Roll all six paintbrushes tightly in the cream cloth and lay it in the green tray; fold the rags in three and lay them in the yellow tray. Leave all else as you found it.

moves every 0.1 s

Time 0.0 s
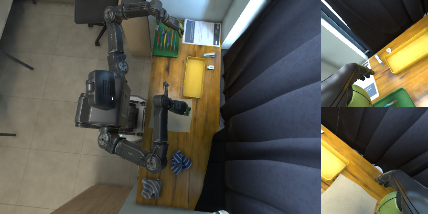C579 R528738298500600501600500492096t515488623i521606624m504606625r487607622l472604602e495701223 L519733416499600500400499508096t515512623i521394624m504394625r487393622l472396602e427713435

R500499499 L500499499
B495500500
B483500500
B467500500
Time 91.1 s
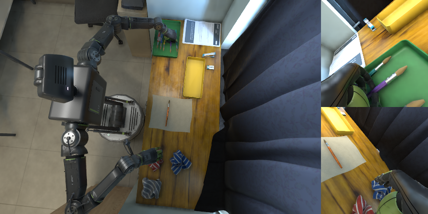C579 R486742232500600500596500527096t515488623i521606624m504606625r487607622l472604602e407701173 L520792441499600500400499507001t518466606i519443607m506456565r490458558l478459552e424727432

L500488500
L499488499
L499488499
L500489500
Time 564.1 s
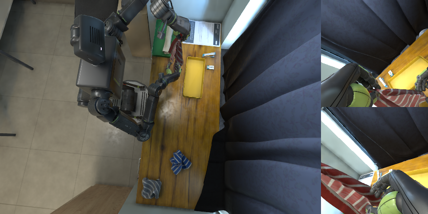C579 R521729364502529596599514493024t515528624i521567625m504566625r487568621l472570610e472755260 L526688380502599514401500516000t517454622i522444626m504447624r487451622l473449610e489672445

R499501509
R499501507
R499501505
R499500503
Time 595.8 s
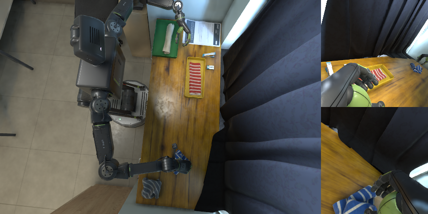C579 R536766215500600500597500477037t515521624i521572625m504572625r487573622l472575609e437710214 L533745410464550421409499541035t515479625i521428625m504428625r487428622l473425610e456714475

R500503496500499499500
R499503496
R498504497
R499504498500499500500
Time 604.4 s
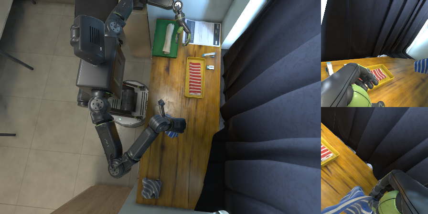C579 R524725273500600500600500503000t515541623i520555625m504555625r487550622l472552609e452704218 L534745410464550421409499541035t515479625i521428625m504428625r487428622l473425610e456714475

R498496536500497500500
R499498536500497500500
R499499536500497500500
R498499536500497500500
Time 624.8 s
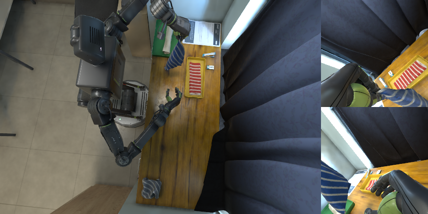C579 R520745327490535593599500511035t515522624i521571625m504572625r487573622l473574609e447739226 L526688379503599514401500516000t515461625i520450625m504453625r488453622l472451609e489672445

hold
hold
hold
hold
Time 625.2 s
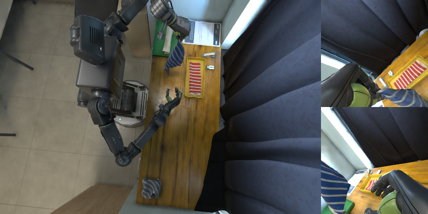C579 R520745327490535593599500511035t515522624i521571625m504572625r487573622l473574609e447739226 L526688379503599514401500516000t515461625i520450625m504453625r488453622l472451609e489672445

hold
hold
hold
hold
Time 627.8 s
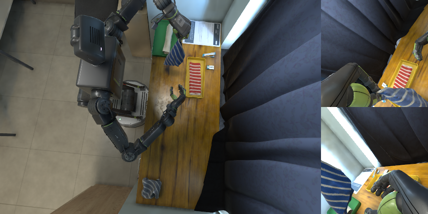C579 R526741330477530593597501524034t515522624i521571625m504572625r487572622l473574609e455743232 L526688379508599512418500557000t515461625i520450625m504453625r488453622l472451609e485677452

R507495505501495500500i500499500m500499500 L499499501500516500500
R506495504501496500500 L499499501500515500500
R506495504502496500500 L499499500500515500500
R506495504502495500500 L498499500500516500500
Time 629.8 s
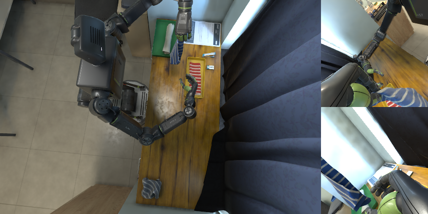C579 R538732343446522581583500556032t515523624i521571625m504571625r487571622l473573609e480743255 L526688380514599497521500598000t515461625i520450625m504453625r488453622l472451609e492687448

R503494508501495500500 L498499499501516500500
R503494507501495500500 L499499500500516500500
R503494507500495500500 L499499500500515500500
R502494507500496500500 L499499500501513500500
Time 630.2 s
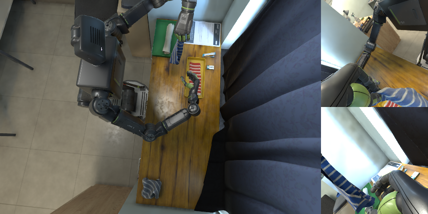C579 R540730346439521577578500562032t515523624i521571625m504571625r487571622l473573609e484740261 L526688380513599494543500590000t515461625i520450625m504452626r488453622l472451609e495687444

R501496506500497500500 L498498499501511500500
R500497504501498500500 L498498499500509500500e502496495
R500497502501498500500 L499499499500506500500
L499499500500503500500
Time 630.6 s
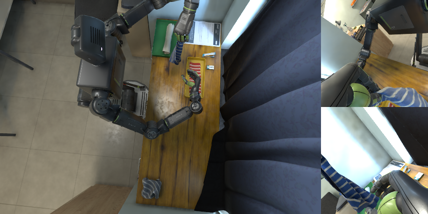C579 R540729348436520574576500565032t515523624i521571625m504571625r487571622l473573609e486739264 L526688380512599493555500583000t515461625i520450625m504452626r488453622l472451609e497686442

hold
hold
hold
hold
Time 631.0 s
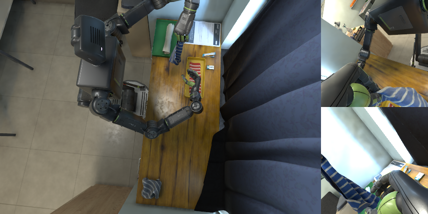C579 R540729348436520574576500565032t515523624i521571625m504571625r487571622l473573609e487739264 L526688380512599492556500583000t515461625i520450625m504452626r488453622l472451609e497686441

R499499500
hold
hold
hold
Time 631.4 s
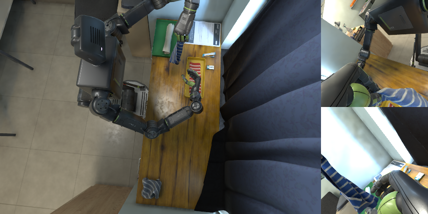C579 R540729348436520574576500565032t515523624i521571625m504571625r487571622l473573609e487739264 L526688380512599492556500583000t515461625i520450625m504452626r488453622l472451609e497686441

hold
hold
R499499498 L498499498
hold
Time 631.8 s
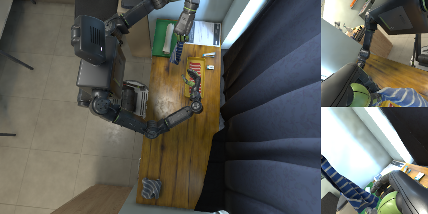C579 R540729348436520574576500565032t515523624i521571625m504571625r487571622l473573609e487739264 L526688380512599492556500583000t515461625i520450625m504452626r488453622l472451609e497686441

hold
hold
hold
hold
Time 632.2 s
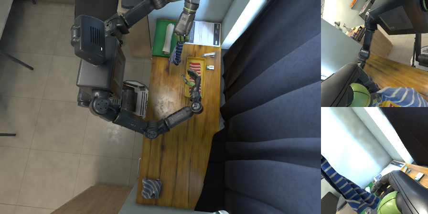C579 R540729348436520574576500565032t515523624i521571625m504571625r487571622l473573609e487739264 L526688379512599492556500583000t515461625i520450625m504452626r488453622l472451609e497686441

hold
hold
hold
hold
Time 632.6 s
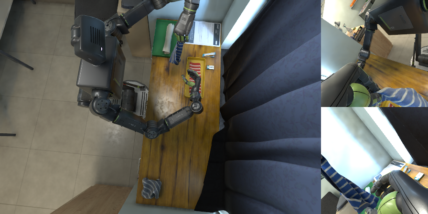C579 R540729348436520574576500565032t515523624i521571625m504571625r487571622l473573609e487739264 L526688379512599492556500583000t515461625i520450625m504452626r488453622l472451609e497686441

hold
hold
hold
hold
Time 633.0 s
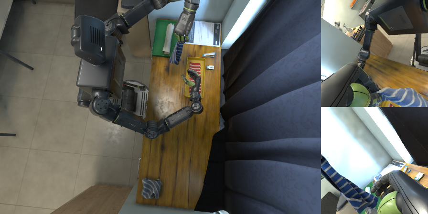C579 R540729348436520574576500565032t515523624i521571625m504571625r487571622l473573609e487739264 L526688379512599492556500583000t515461625i520450625m504452626r488453622l472451609e497686441

hold
hold
hold
hold
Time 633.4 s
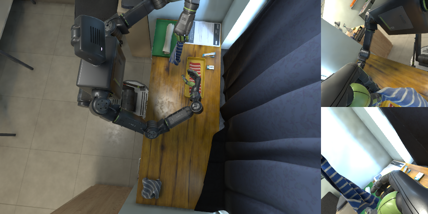C579 R540729348436520574576500565032t515523624i521571625m504571625r487571622l473573609e487739264 L526688379512599492556500583000t515461625i520450625m504452626r488453622l472451609e497686441

hold
hold
hold
hold
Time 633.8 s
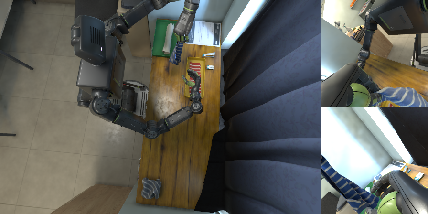C579 R540729348436520574576500565032t515523624i521571625m504571625r487571622l473573609e487739264 L526688379512599492556500583000t515461625i520450625m504452626r488453622l472451609e497686441

hold
hold
hold
hold
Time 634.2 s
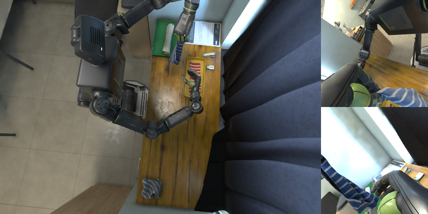C579 R540729348436520574576500565032t515523624i521571625m504571625r487571622l473573609e487739264 L526688379512599492556500583000t515461625i520450625m504452626r488453622l472451609e497686441

hold
hold
hold
hold
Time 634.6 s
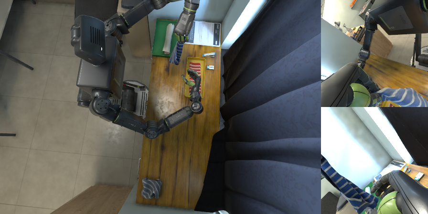C579 R540729348436520574576500565032t515523624i521571625m504571625r487571622l473573609e487739264 L526688379512599492556500583000t515461625i520450625m504452626r488453622l472451609e497686441

hold
hold
hold
hold
hold
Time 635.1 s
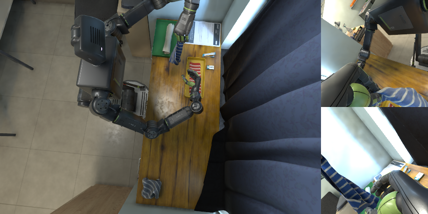C579 R540729348436520574576500565032t515523624i521571625m504571625r487571622l473573609e487739264 L526688379512599492556500583000t515461625i520450625m504452626r488453622l472451609e497686441

hold
hold
R497498501499500500500
R495496503i500499500m500499500
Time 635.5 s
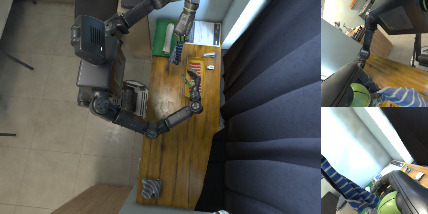C579 R540729348436521574576500565032t515523624i521571625m504571625r487571622l473573609e487739264 L526688379512599492556500583000t515461625i520450625m504452626r488453622l472451609e497686441

R493494505499499499500
R492493507499499498500t500501500r500499500l500499500
R490491510498499498500
R488490511497498498500i500499500
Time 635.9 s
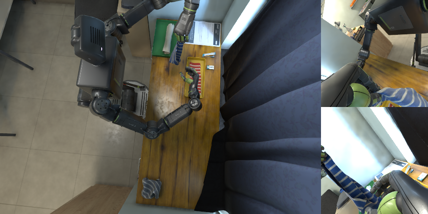C579 R537726352435524572575500567031t515524624i521570625m504570625r487570622l473572609e487738264 L526688379512599492556500583000t515461625i520450625m504452626r488453622l472451609e497686441

R488489512497498498500m500499500
R488490512498498498500t500501500r500499500l500499500
R488490512498498497500
R488490511498499497500
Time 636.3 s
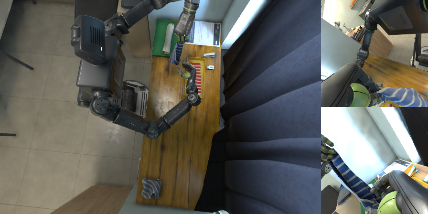C579 R532723356434528570573500569029t515525624i521569625m504569625r487569622l473571609e488736264 L526688379512599492556500583000t515461625i520450625m504452626r488453622l472451609e497686441

R488492512498499498500
R488496513
R488499515
R489501515
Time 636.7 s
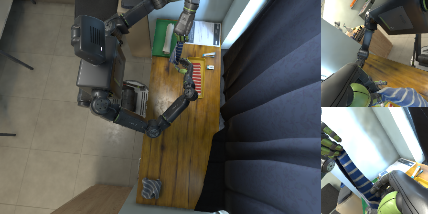C579 R527721363434531569572500569029t515525624i521569625m504569625r487569622l472571609e489736266 L526688379512599492556500583000t515461625i520450625m504452626r488453622l472451609e497686441

R490503514
R490506513
R491510509499500500500
R492513505
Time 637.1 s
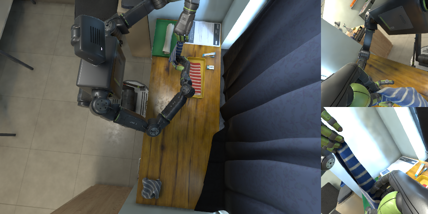C579 R524724368434531568572501569029t515525624i521569625m504569625r487569622l472571609e489738267 L526688380512599492556500583000t515461625i520450625m504452626r488453622l472451609e497686441

R494513502
R496512500
R497509499
R498506499
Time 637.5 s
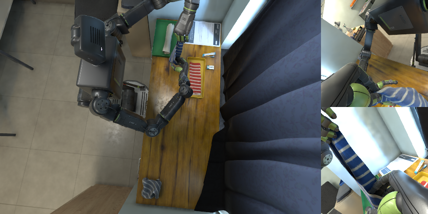C579 R522730369434531568572501569029t515525624i521569625m504569625r487569622l472571609e487741267 L526688379512599492556500583000t515461625i520450625m504452626r488453622l472451609e497686441

R498502499
hold
R499499499
hold
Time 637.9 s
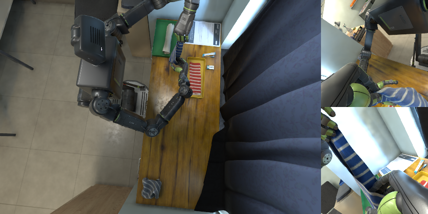C579 R522730369434531568572501569029t515525624i521569625m504569625r487569622l472571609e487741267 L526688379512599492556500583000t515461625i520450625m504452626r488453622l472451609e497686441

hold
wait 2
Rt500501500i500499500r500495500l500495500
Rt500506499i500497500m500498500
Rt500505500i500495500m500495500
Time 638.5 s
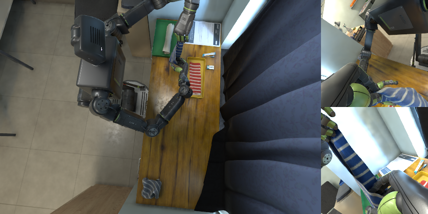C579 R522730369434531568572501569027t515526624i521568625m504568625r487565622l472567609e487741267 L526688379512599492556500583000t515461625i520450625m504452626r488453622l472451609e497686441

R499499499501500499500t500504499i500498499m500498499r500497500l500497500
Rt501510498i500494499m500497499r500497500l500496500
R499498500t500503500i500496500m500495500r500495500l500495500
R499498500i500497501m500496501r500495500l500494500
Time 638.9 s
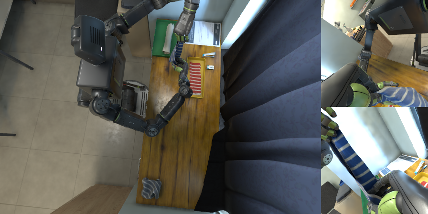C579 R522730369434531569572500569013t516534623i521561625m504563625r487560622l472562609e486741267 L526688379512599492556500583000t515461625i520450625m504452626r488453622l472451609e497686441

Rt499499502i500497501m500496501r500495500l500494500
Rt500502501i500495500m500495500r500495500l500494500
Rt500504500i500494500m500494500r500495500l500494500
Rt500506500i500494500m500494500r500495500l500495500
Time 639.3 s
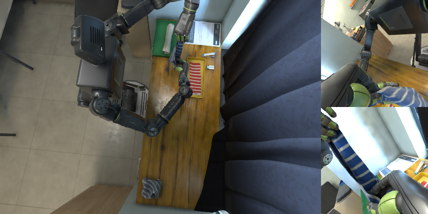C579 R522730369434531569572500569006t515536625i521556626m504557626r487554622l472554610e486741267 L526688380512599492556500583000t515461625i520450625m504452626r488453622l472451609e497686441

Rt500506500i500494500m500495500r500495500l501494500
Rt500505500i500493499m500494500r500495500
Rt500506500i500493499m500494500r500495500
Rt500508499m500494499
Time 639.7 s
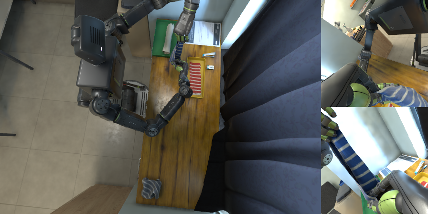C579 R522730369434531569572500569000t515539626i521552626m504550626r487548622l473549610e486741267 L526688380512599492556500583000t515461625i520450625m504452626r488453622l472451609e497686441

Rm500496499
Rt501512496i499493497m500496498
Rt502520492i499488496m501494497
Rt502527489i498485494m501493496
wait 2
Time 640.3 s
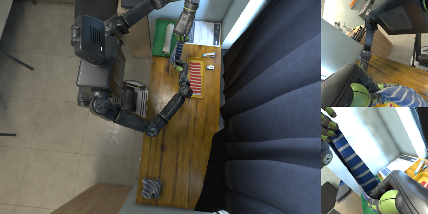C579 R522730369434531569572500569000t514541625i519551626m504549626r487547622l473549610e486741267 L526688379512599492556500583000t515461625i520450625m504452626r488453622l472451609e497686441

hold
hold
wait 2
R499498498500500499500 L499499500500498500500
R500497496498501498500 L500500500500495500500
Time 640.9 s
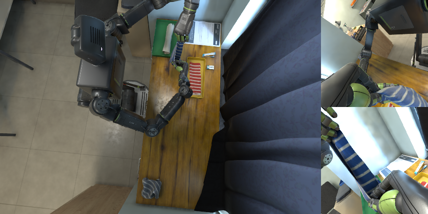C579 R523730368435532569572499569000t514541625i518551626m504549625r487547622l473549610e486741267 L526688380512599493554500584000t515461625i520450625m504452626r488453622l472451609e497686442

R500496495497503498500e502491491 L500501501500493500500e496499508
R500495494496504497500 L500502502500491500500
R500494492495504496500 L500503503500488500500
R501493491494505495500 L501504503500485501500
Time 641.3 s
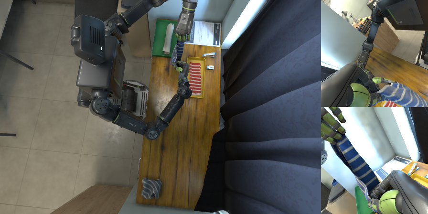C579 R523728366440539570576500565000t514541625i518551626m504549625r487547622l473549610e487737263 L527690381512599495540500592000t515461625i520450625m504453626r488453622l472451609e494687445

R501493491493506495500 L502504503500484501500
R501493491493505495500 L502504503500484500500
R501493491493505496500 L502504503500484500500
R501493491493506496500 L501504503500485501500
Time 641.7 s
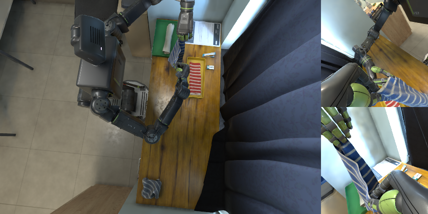C579 R525727363448549570581501559000t514541625i518551626m504548625r487547622l473549610e487731257 L528692383512599497520500598000t515461625i520450625m504453625r488453622l472451609e491688450

R502493491493506495500 L501505503500485501500
R501493491493505495500 L502505504500484500500
R501492491493505495500 L502504504500484500500
R501492491493506495500 L502504503500484500500e490498510
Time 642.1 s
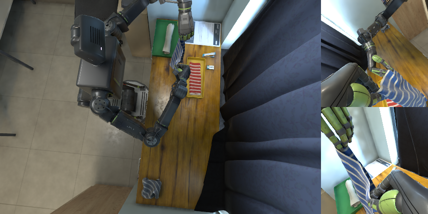C579 R526724359459561568586501551000t514541625i518551626m504548625r487547622l473549610e488725253 L529695385511599501494500600000t515461625i520450625m504453625r488453622l472451609e487689455

R501493492493506495500 L502505502500484500500e491499509
R501492492493505495500 L502505503500484501500e493500507
R501492493493505496500 L502505503499485501500
R501492493492506497500 L503505502499485500500
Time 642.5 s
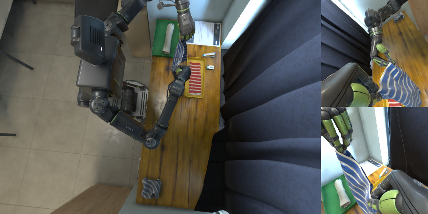C579 R527721355469570564590501544000t514541625i518551626m504548625r487547622l473549610e488718251 L531697386510599503471500596000t515461625i520450625m504453625r488453622l472451609e484689458

R501492494491506497500 L502505502500484500500
R501492494491505497500 L502504502500484501500
R501492494490505497500 L502504502499484501500
R501492494490506497500 L502505502499485500500
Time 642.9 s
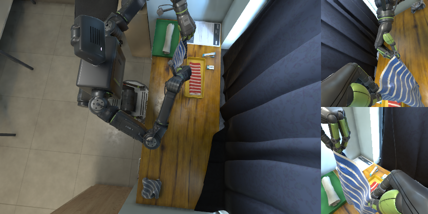C579 R529719353477580556593502536000t514541625i518551626m504548625r487547622l473549610e490711251 L532700388508600504449501586000t515461625i520450625m504453625r488453622l472451609e481689460

R501491495490506497500 L502505502499485500500
R501491495491506498500 L502505502499484501500
R501491495491506498500 L503505502499484501500
R501492495490505497500 L503505501499484501500
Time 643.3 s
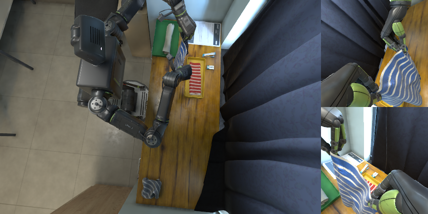C579 R530715351484588546596503527000t515541625i518551626m504548625r487547622l473549610e492703253 L534703389506600504431501572000t515461625i521450625m504453625r488453622l472451609e480690462

R501492495490505497500 L503505501499485500500
R501491495490506497500 L502505502500485500500
R501491496491506497500 L502506502500484501500
R501491495491506497500 L502506501499484501500e500496499
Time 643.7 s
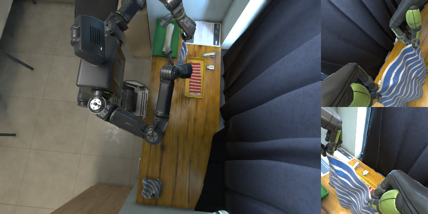C579 R531713348492594534598502518000t515541625i518551626m504548625r487547622l473549610e493695257 L535706390503600504416501554000t515461625i521450626m504453625r488453622l472451609e480690462

R502492495490506498500 L503505501499484501500
R501491496490505498500 L503505502500485500500
R501493496492505498500 L502505501500487500500
R500494496493504498500 L501504500499489501500
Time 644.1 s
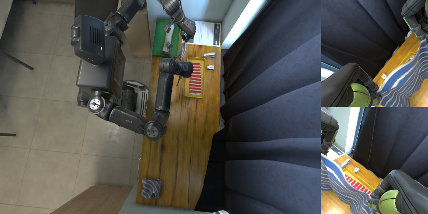C579 R532710346497598522600501510000t515541625i518551626m504548625r487547622l473549610e494688261 L537708391502600504406500535000t515461625i521450626m504453625r488453622l472451609e480688461

R500495497495503498500 L501502500499492501500
R500496498497502499500 L500501500500494500500
R500498498498501499500
hold
